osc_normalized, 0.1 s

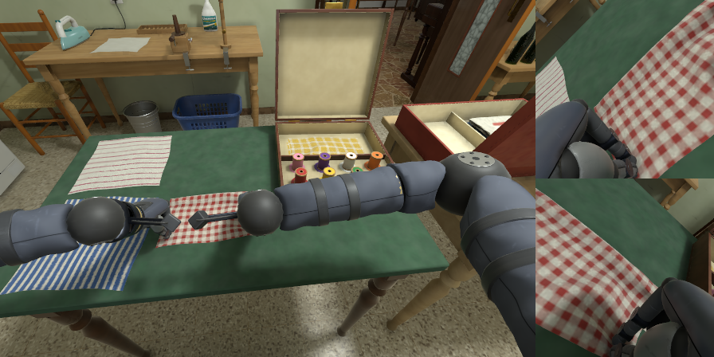R 469 58 816, 2 1 -100, 98 19 2, 0, tips 14 39 125, 17 51 125, 6 45 63, -10 43 56, -22 42 51. L 443 254 815, -1 0 -100, -100 0 1, 0, tips 13 -44 125, 16 -52 126, 6 -44 69, -10 -40 61, -21 -40 55. Base. Head 2 45. Camera 130 3 1320, 71 2 -71, 3 -100 0

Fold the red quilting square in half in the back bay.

[0.000, 0.000, 0.000, 0.000, 0.000, 0.000, 1.00, 0.000, 0.000, 0.000, 0.000, 0.000, 0.000, 0.000, 0.000, 0.000, 0.000, 0.000, 0.000, 0.000, 0.000, 0.000, 0.000, 0.000, 0.000, 0.000, 0.000, 0.000, 1.00, 0.000, 0.000, 0.000, 0.000, 0.000, 0.000, 0.000, 0.000, -0.006, 0.000, 0.000, 0.000, 0.000, 0.000, 0.000, 0.000, 0.000, 0.000, 0.000, 0.000]
